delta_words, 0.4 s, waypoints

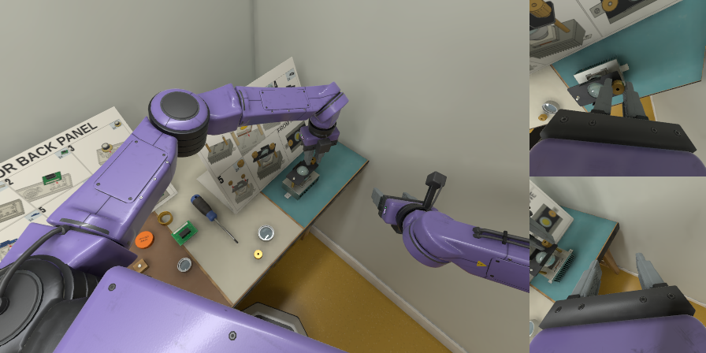R 318 531 298, 14 64 75, 98 0 -19, 62. L 146 574 454, 0 100 0, 97 0 25, 22. Base. Head 18 56. Camera 674, 0 83 56, 100 0 0

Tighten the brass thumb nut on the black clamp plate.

R right 0 L left 1 cw 63 close 9 B500500499
